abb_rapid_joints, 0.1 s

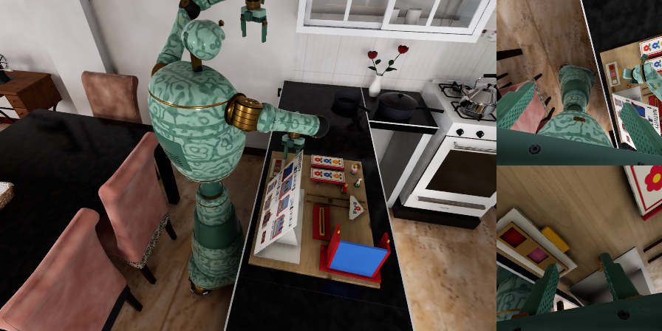R joints 69 36 -103 86 -130 98 18, 376 -240 108, -29 -18 -94, 14 -98 14, 54. L joints 139 12 -108 68 -91 128 -172, 425 72 654, 4 0 -100, 0 -100 0, 110. Torso joints 566. Base. Camera -599 -796 1071, 55 49 -68, 66 -75 -1
T_ROB_R: MoveAbsJ [68.8,35.6,-103.4,86.2,-129.6,98.0,17.7], vmax, fine, tool0;
T_ROB_R: g_MoveTo 54.1;
T_ROB_L: MoveAbsJ [139.4,12.3,-107.7,67.9,-91.4,127.6,-172.3], vmax, fine, tool0;
T_ROB_L: g_MoveTo 110.0;
Set_torso [565.6];
Set_base [0.0,0.0,0.0];

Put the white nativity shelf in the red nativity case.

T_ROB_R: MoveAbsJ [67.3,31.5,-103.7,87.5,-130.1,93.1,11.1], vmax, fine, tool0;
Set_base [0.0,0.1,0.0];
